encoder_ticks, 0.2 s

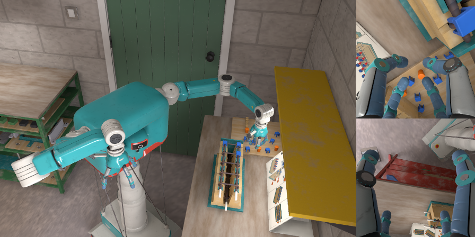R joints 113 83 -69 119 -52 103 157, 322 -266 369, 0 1 -100, 0 100 1, 126, tips 0 -73 123, 72 0 123, 0 72 123, -72 0 123. L joints 65 77 -57 84 -88 93 -118, 488 470 145, -3 0 -100, -75 -66 2, 34, tips 0 23 123, 24 0 123, 0 -24 123, -24 0 123. Torso joints 392. Base. Camera 1027 -716 1287, -53 58 -62, 73 69 1
3339,2987,1263,3401,1461,3221,3834,126,0,-73,123,72,0,123,0,72,123,-72,0,123,2785,2928,1405,3003,1050,3108,705,34,0,23,123,24,0,123,0,-24,123,-24,0,123,392,0,0,2048

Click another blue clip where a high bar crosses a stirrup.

3339,2987,1263,3401,1461,3221,3834,126,0,-73,123,72,0,123,0,72,123,-72,0,123,2745,2930,1407,2907,1048,3055,629,33,0,23,123,25,0,124,0,-23,123,-24,0,123,392,0,0,2048
